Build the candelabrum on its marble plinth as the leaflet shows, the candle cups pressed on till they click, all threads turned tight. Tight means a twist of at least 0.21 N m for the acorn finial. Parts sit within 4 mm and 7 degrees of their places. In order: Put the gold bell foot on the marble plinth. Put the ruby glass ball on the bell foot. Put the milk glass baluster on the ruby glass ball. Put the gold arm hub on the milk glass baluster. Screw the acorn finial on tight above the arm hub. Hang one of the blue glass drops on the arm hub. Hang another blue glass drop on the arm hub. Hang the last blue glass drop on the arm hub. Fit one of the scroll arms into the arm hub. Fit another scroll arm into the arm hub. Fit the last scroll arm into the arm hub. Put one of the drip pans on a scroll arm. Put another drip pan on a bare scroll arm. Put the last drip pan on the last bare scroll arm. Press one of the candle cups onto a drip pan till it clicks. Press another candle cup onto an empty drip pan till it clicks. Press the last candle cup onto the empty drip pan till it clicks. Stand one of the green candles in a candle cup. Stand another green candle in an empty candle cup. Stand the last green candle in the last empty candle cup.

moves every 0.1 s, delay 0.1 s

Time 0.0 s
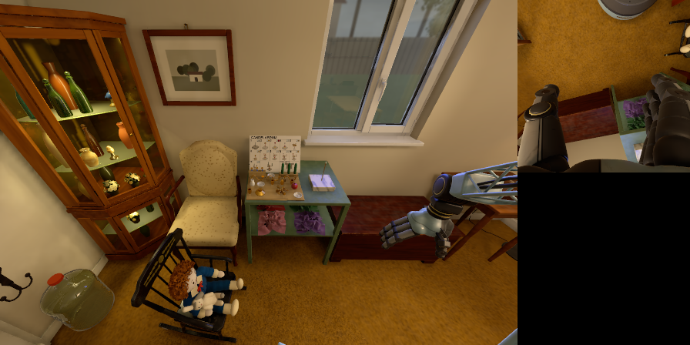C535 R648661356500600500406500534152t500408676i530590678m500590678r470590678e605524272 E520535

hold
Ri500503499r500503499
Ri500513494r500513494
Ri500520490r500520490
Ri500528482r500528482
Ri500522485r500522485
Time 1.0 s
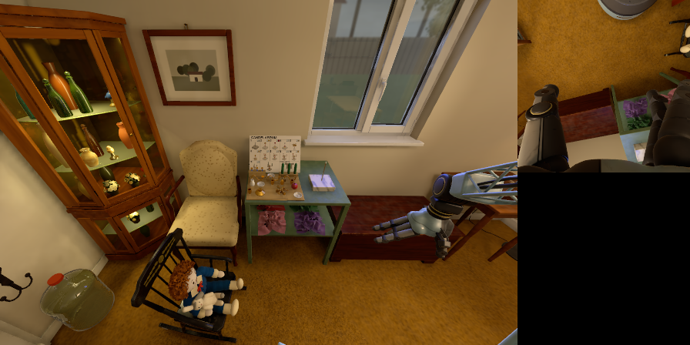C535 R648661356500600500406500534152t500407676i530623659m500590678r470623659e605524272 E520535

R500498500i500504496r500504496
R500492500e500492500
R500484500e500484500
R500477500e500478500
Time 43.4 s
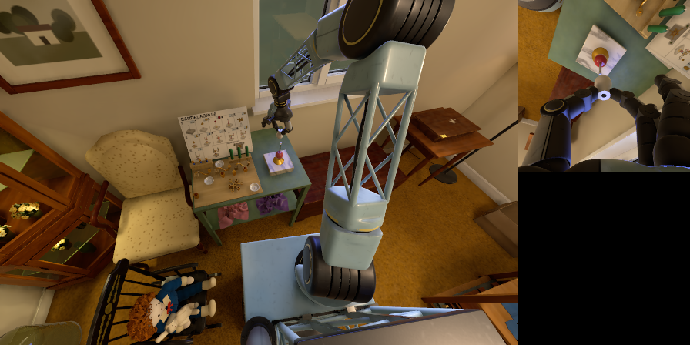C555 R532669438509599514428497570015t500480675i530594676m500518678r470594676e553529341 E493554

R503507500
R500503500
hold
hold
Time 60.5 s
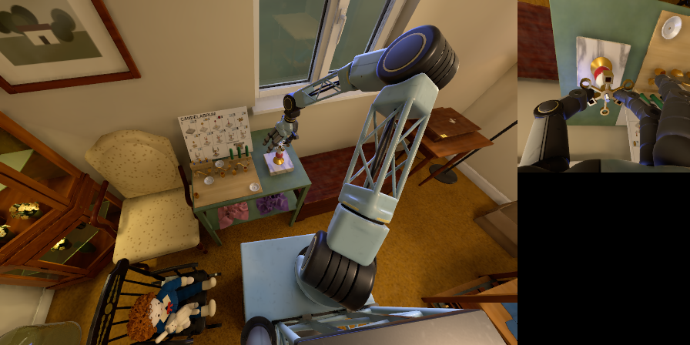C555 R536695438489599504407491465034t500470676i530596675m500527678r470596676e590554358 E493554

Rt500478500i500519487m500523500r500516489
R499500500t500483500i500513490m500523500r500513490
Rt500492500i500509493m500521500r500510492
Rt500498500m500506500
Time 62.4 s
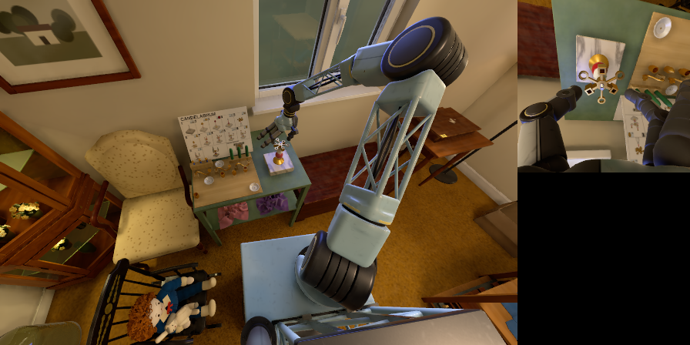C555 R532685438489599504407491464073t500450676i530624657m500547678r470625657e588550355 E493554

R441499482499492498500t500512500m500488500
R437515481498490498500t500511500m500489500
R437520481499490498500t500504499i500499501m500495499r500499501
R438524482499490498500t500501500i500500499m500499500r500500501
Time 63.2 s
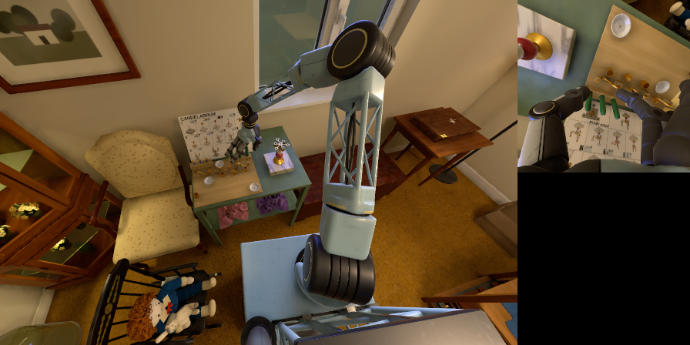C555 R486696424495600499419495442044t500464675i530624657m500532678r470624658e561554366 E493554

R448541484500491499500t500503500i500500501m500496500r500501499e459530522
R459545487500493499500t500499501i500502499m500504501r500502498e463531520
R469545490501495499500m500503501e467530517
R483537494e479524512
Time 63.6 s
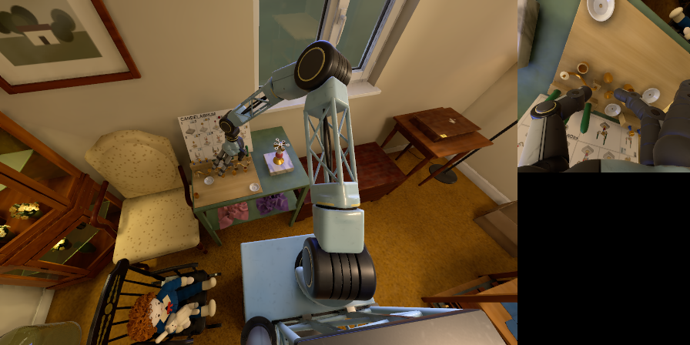C555 R466713418498600498426497433039t500467676i530624657m500529678r470624657e544566375 E493554

R493525497e489515507
R500513500i500502498e496507503
R500506500e499503502
Re500501501
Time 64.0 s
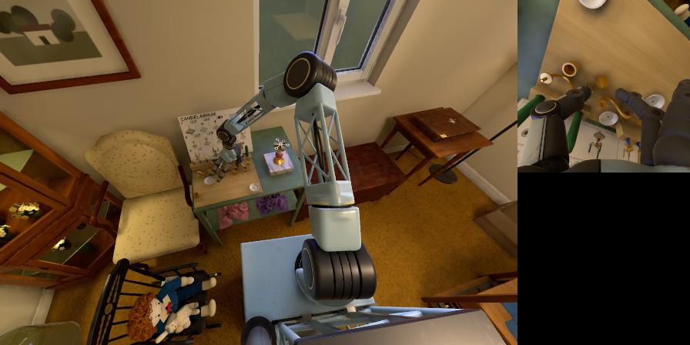C555 R463723417498600499427497432042t500466676i530623659m500531678r470625657e538573379 E493554

R500500500
R501500500
hold
hold
R501507500500499500500
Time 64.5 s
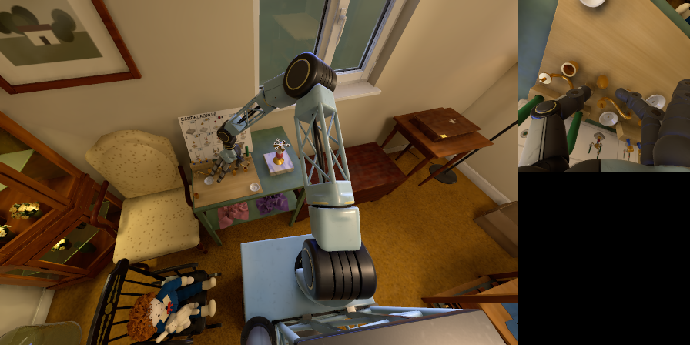C555 R463723417498600499427497432042t500466676i530623659m500531678r470625657e538574379 E493554

R501516500
R501522500
R500522500t500502500i500502498m500498500
R500520500t500505500m500494500
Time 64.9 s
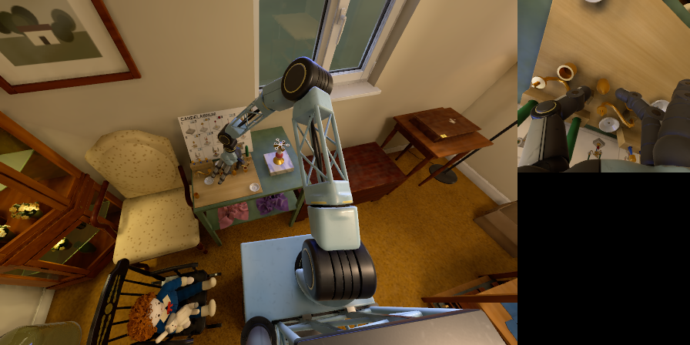C555 R463730417498600499427497431042t500466676i530623659m500531678r470625657e537577381 E493554

R500517500t500509500m500491500
R500510500t500510500m500495500
Rt500505500m500495500
Rm500499500
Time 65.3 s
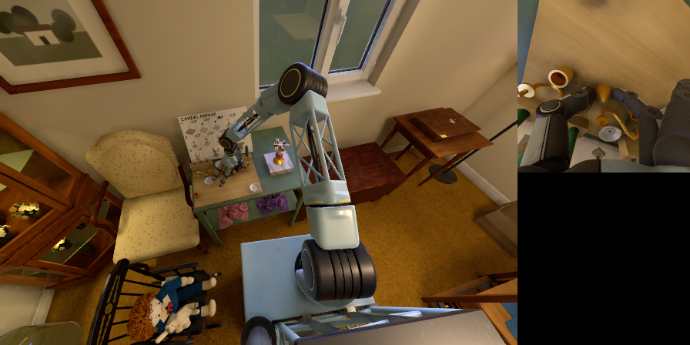C555 R463735417498600499427497431026t500474676i530622660m500524678r470625657e535581383 E493554

Rt500503499i500502498m500493498r500498502
Rt500511496i500499501m500481493r500494505
Rt500519492i500495504m500470487r500493506
Rt500521491i500492506m500470486r500493506
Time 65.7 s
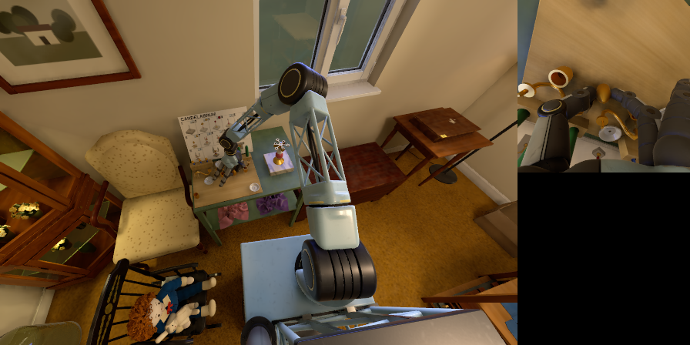C555 R463735417498600499427497431021t500476675i530621661m500520677r470621660e535581383 E493554

Ri500491507m500470486r500492506
Rt500520492i500492506r500492506
Ri500492505r500492506
Ri500496503r500492505
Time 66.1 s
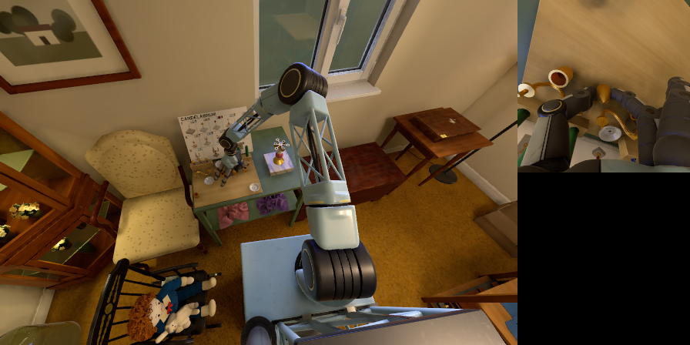C555 R463735417498600499427497431020t500477675i530611668m500520677r470612667e535581383 E493554

Ri500497502
Ri500496502r500497502
R500496500i500499501r500495503
R500488500i500498501
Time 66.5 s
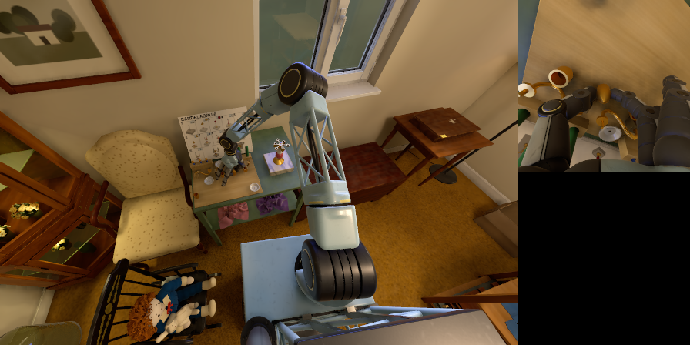C555 R463735417498600499427497431020t500477675i530605672m500520677r470606671e535581383 E493554

R504477501i500497501r500498501
R512465503500498500500i500499501r500499500
R523458507499496500500i500497501r500499500
R533454511499492500500i500497501r500498501
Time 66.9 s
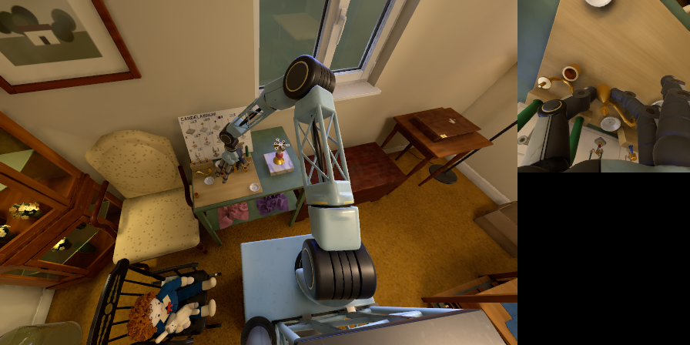C555 R466725418498600499429498430020t500477675i530605672m500520677r470602673e538575380 E493554

R541456512499489500500i500502498r500496502
R544458513500487500500
R546460514500487500500e547483486
R547462514499487500500
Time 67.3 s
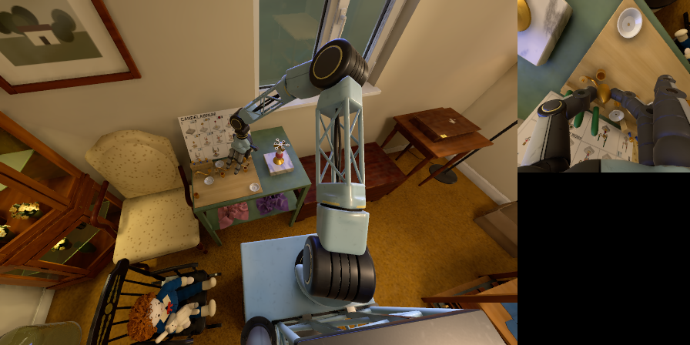C555 R482708423498600499440498420020t500477675i530600675m500520677r470599675e554565375 E493554

R548463515499487500500r500498501
R548463515499486499500
R547464514500486499500
R548465515500487499500
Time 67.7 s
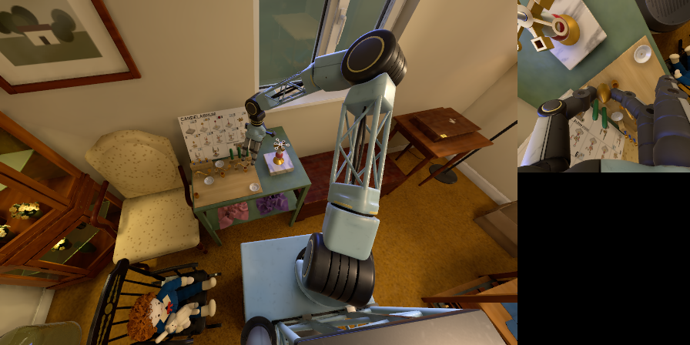C555 R501692428499600498457497410020t500477675i530601675m500520677r470597676e572558368 E493554

R549466515499487500500
R550467515499488500500e535495482
R549472515499490500500e533497484
R547479514500493499500e527498486
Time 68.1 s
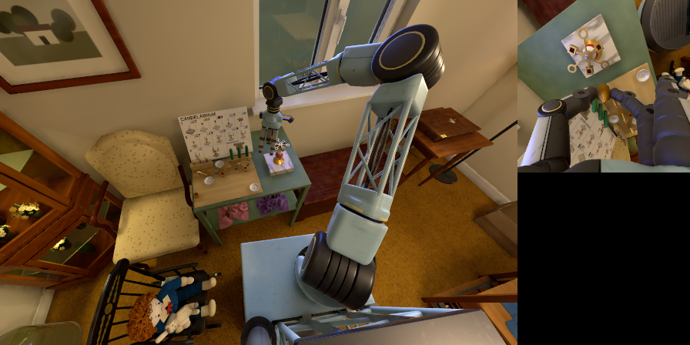C555 R521679434499600497473497404020t500477675i530601675m500520677r470597676e586554360 E493554

R537490511
R522503506
R509508503500500500500
R502507501
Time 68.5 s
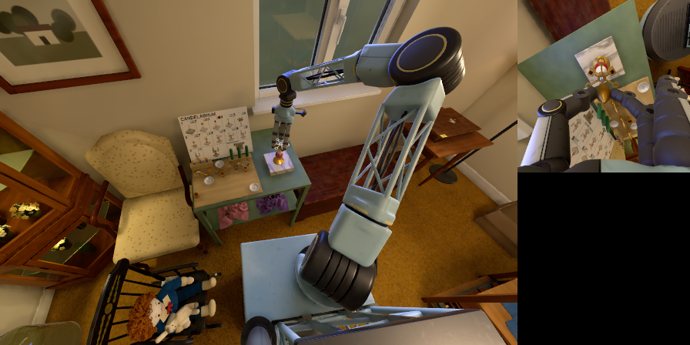C555 R534676438499600497478497403020t500477675i530601675m500520677r470597676e594554356 E493554

R500503501
R500501500
hold
hold
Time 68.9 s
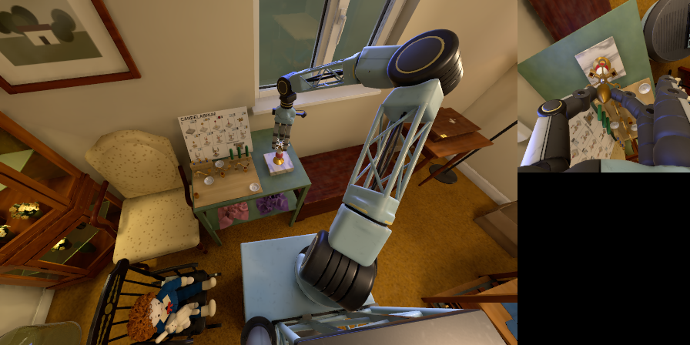C555 R534678438499600497478497403020t500477675i530601675m500520677r470597676e595555357 E493554

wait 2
R499505500
R498510500
R498514500
R499515500
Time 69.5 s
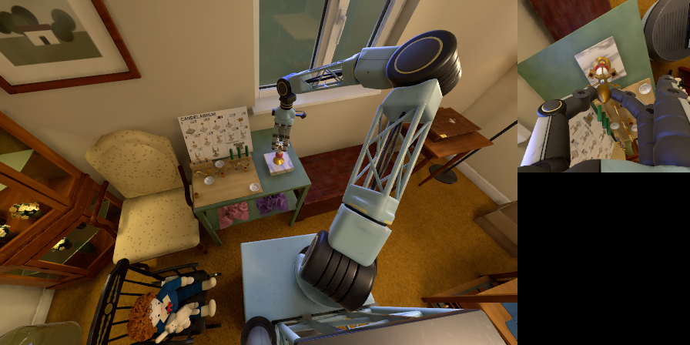C555 R534680438499600497478497403020t500477675i530601675m500520677r470597676e595556358 E493554

R500514499
R500511500
R500506500
R500504500
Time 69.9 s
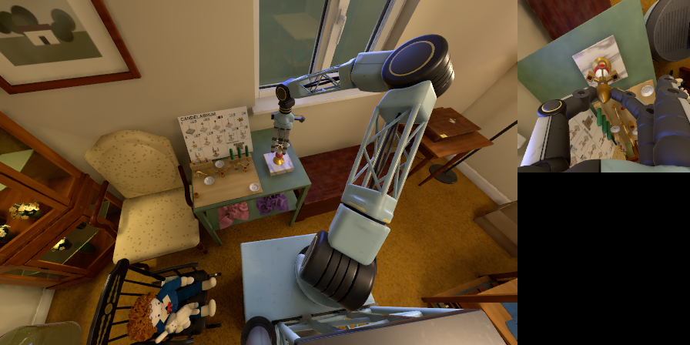C555 R534685438499600497478497403020t500477675i530601675m500520677r470597676e594559360 E493554

R500504499
R500505500
hold
R500501500
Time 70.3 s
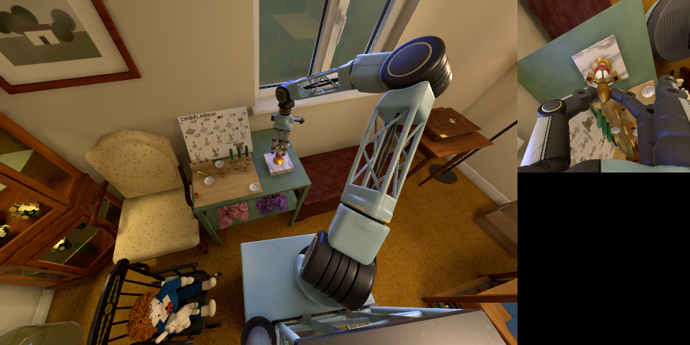C555 R534687438499600497478497403019t500477675i530601675m500520677r470597676e594559360 E493554

hold
hold
R500503500
R500505500
hold
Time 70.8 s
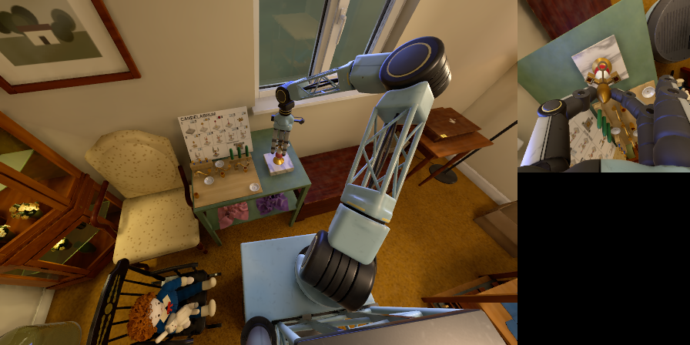C555 R534688438499600497478497403019t500477675i530601675m500520677r470597676e594560361 E493554

hold
R500501499500509500500
R500501500500519500500
R500501500500532500500e490491498
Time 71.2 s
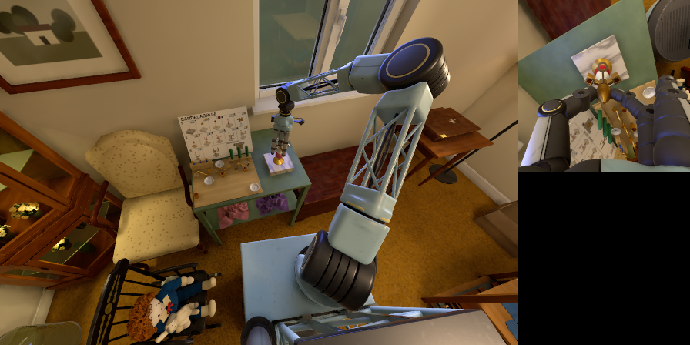C555 R534689438499600497474497403019t500477675i530601675m500520677r470597676e594560361 E493554

R500501500500542500500
R500501500500549500500
R499501499500550499500
R499501500500551499500e479485496
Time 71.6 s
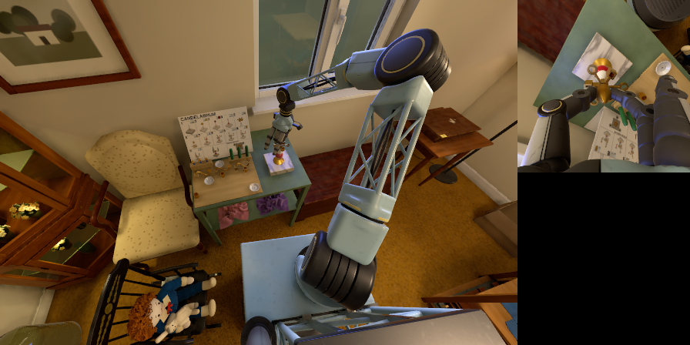C555 R534689439498600498429497430019t500477675i530601674m500520677r470597676e588555360 E493554

R499500500500551500500
R500500500500552500500
R499500500500551500500
R499500500500548500500
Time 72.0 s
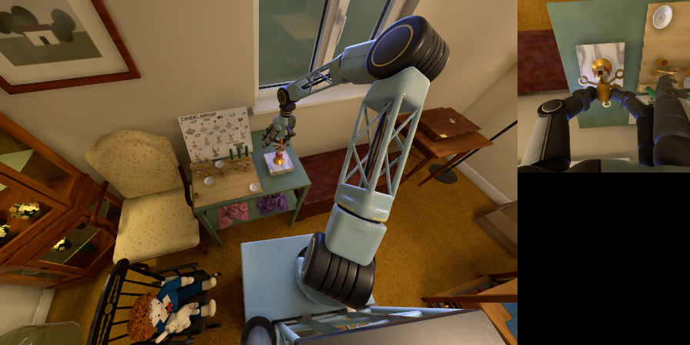C555 R533689438497600500400497494019t500477675i530601674m500520677r470597676e579549358 E493554

R499500500500542500500
R499500500500533500500
R499500500500523500500
R499500500500513500500
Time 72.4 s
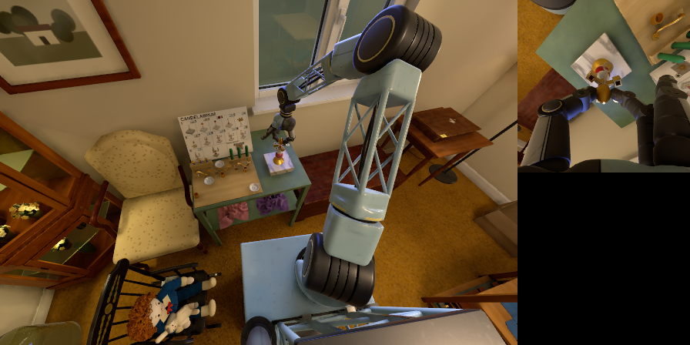C555 R534689438497600502414497551019t500477675i530601674m500520677r470597676e571544357 E493554

R499500500500506500500
hold
hold
R500500500500508500500
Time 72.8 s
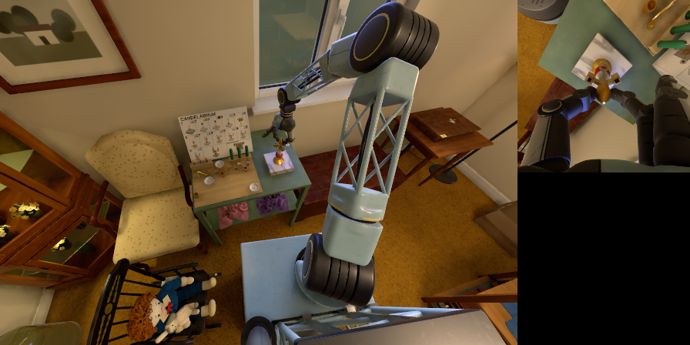C555 R534689438497600502422497562019t500477675i530601674m500520677r470597676e569543356 E493554

R500500500499519500500
R500500500499533499500
R500500500500543499500
R500500500500549499500e475493497
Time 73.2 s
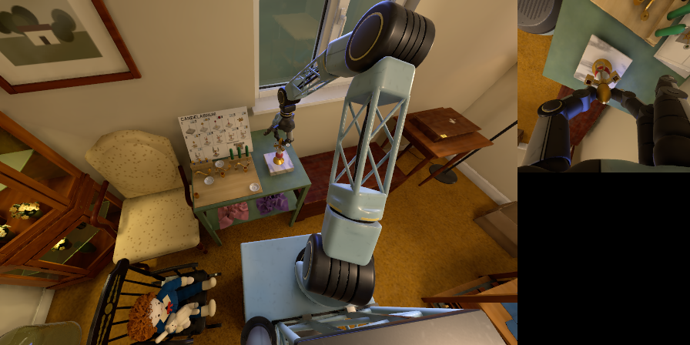C555 R534689438498600502439497579019t500477675i530601674m500520677r470597676e564542356 E493554

R500500500500551500500
R500500500500553500500
R500500500500553499500
R500500500500553499500
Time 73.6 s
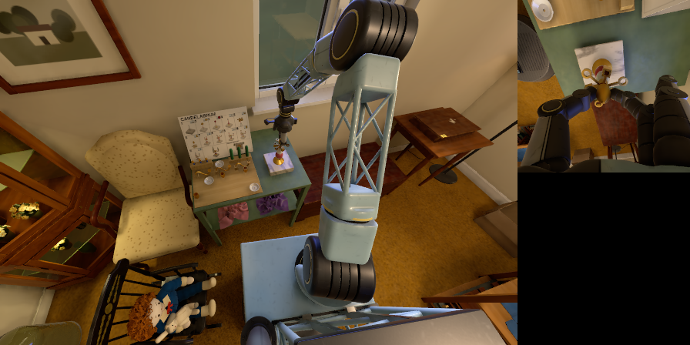C555 R534689438500600503505497600019t500477675i530601674m500520677r470597676e554540355 E493554

R500500500500552500500
R500500500500553500500
R501500500500553500500
R500500500500553499500e475502500
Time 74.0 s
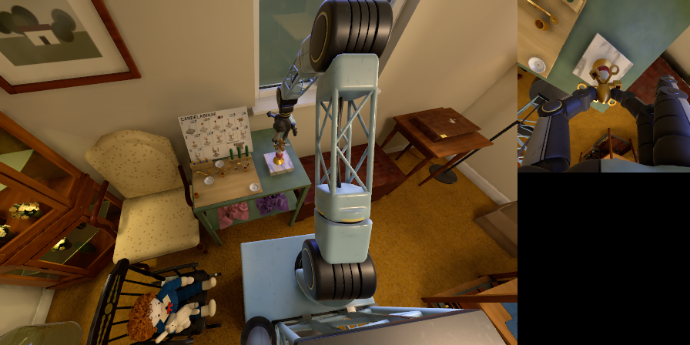C555 R534689438501600502572497570019t500477675i530601674m500520677r470597676e542539354 E493554

R501500500500552499500
R501500500500552499500
R501500500500552500500
R501500500500553500500
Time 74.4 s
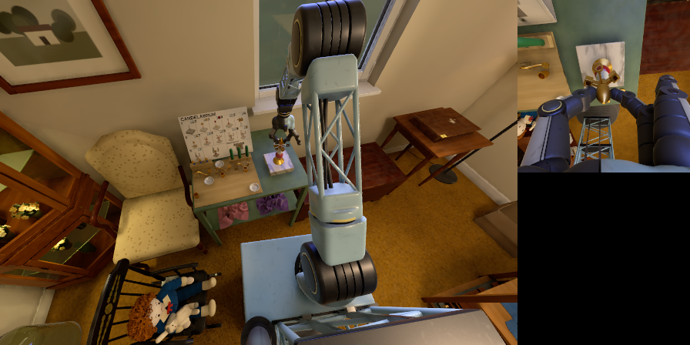C555 R534689438503600500600497503019t500477675i530601674m500520677r470597676e532540354 E493554

R501500500500554500500
R501500500500551499500
R501500500500545499500
R501500500500537500500t500511496i500504498m500483494
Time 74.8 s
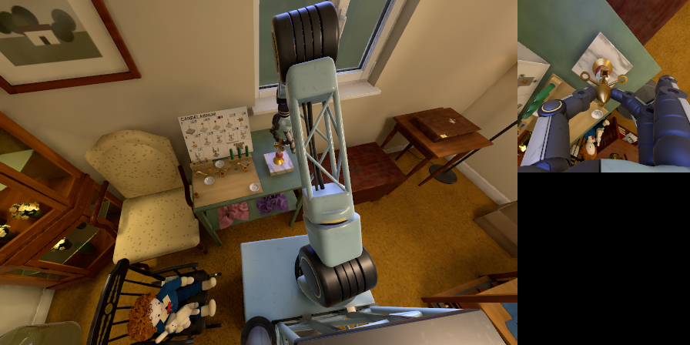C555 R534689438502600498576497435019t500477675i530601674m500520677r470597676e522543354 E493554

R501500500500527500500t500501500i500501500m500498500
R501500500500516500500t500499500m500501500
R501501500500507500500
R501501500t500500499m500500499
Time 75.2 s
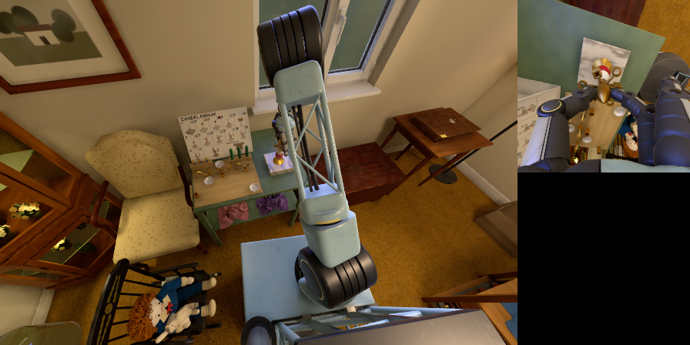C555 R534689438501600498544497410023t500475675i530602674m500521678r470597676e517544354 E493554

Rt500499500m500500499
Rt500497500i500506497m500504500r500505497
R500500500500499500500
R500500500500492500500
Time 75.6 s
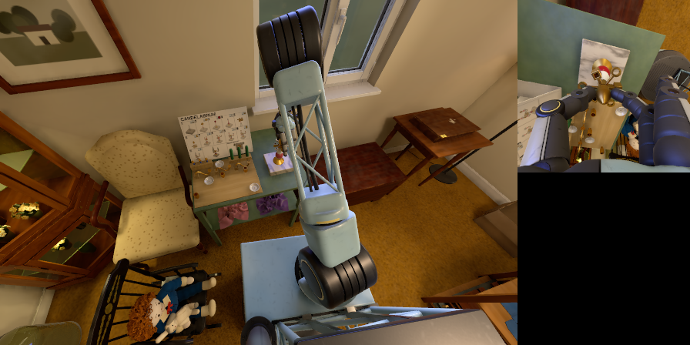C555 R534689438501600498542497409026t500474675i530601675m500523677r470597676e517544354 E493554

R500500500500482500500i500510493r500511493
R500500500500469500500i500514490r500515490
R500499499500460500500i500513490r500518488e520494500
R500499499500452500500i500512491r500514490
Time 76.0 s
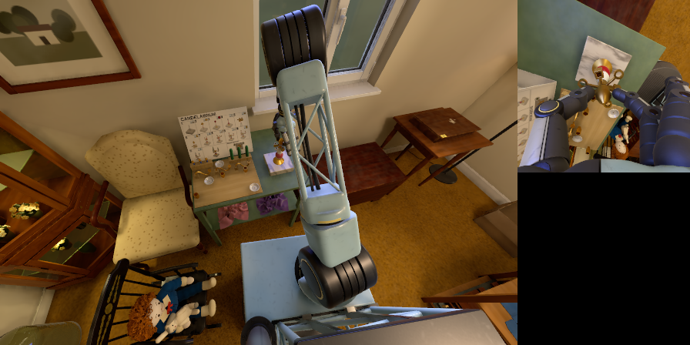C555 R534689438502600498562497422030t500472675i530611668m500525677r470608669e519544354 E493554

R500499500500448500500i500508493m500501501
R500500500500447500500r500505496
R500500500500447501500i500503497
R500500500500447501500r500502498
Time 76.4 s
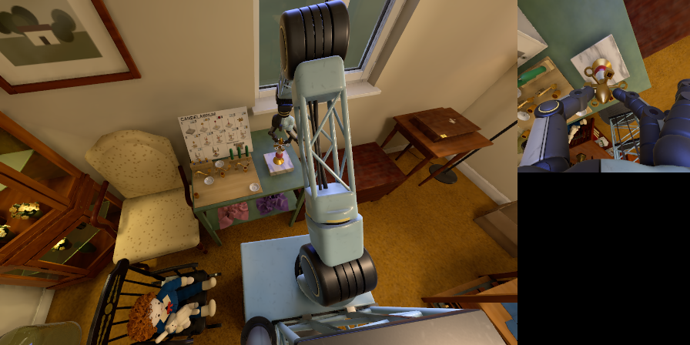C555 R534689438503600500598497481031t500472675i530623659m500526678r470622659e528541354 E493554

R500499500500447501500r500501499
R500500500500446500500
R500499500500446500500
R501500499500447501500e531500501
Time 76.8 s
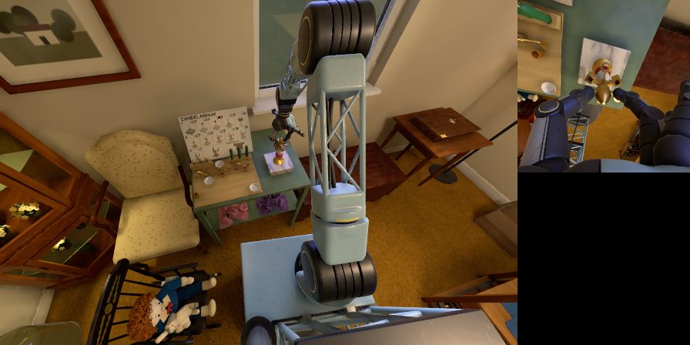C555 R534689438503600502585497553032t500472675i530624657m500527678r470624657e538540354 E493554

R500500499500447501500
R501500500500447501500
R500500500500447500500
R500500500499448500500
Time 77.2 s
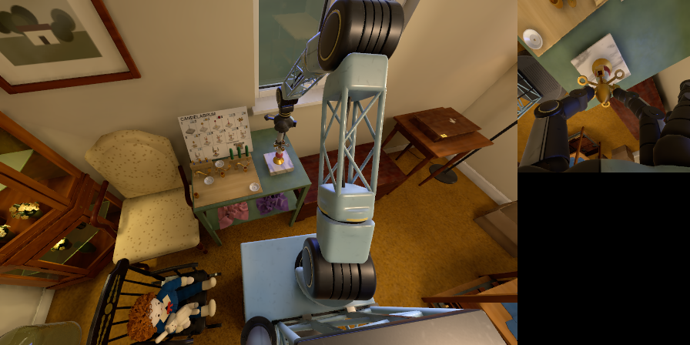C555 R534689439501600503525497597032t500472675i530624657m500527678r470625657e550539354 E493554

R500500499499449500500e532506504
R500499500500449501500
R501500500500449501500
R500501500500449501500
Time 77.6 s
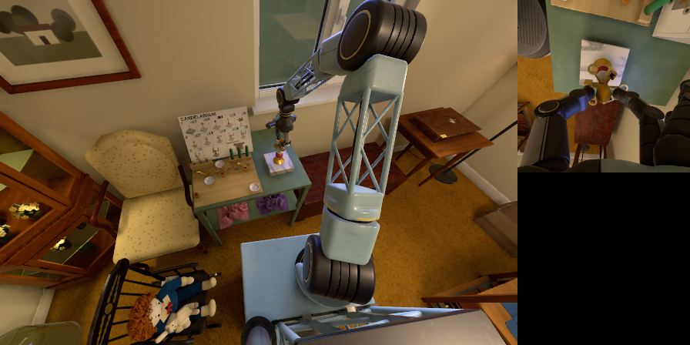C555 R534689438499600503454497589032t500472675i530624657m500527678r470625657e562542356 E493554

R499500500500449500500
R500500500500450500500
R500500500500450500500
R500500501500449501500
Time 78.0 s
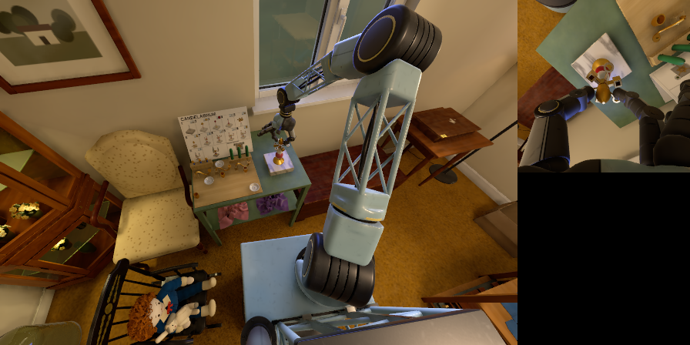C555 R534689438498600501407497537032t500472675i530624657m500527678r470625657e573545357 E493554

R500500500499449501500
R500500500500450500500e527517505
R500500500500450500500
R500500500500452500500
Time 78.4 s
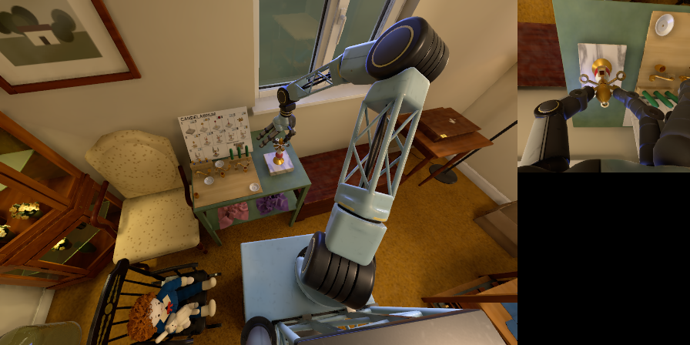C555 R534689438497600499406497467032t500472675i530624657m500527678r470625657e583551359 E493554

R500500500500457500500
R499500500500465500500t500502501m500496500
R500500500500475500500t500505501m500494500
R500500500500484500500
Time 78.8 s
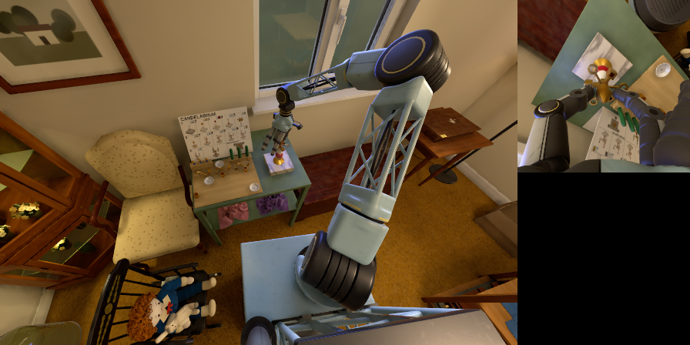C555 R534689438499600498442497419031t500472676i530624657m500526678r470625657e590557360 E493554

Rt500505500m500494500
Rt500503499m500496499
Rt500510496i500496504m500483494r500495504
Rt500517493i500493506m500473488r500493506
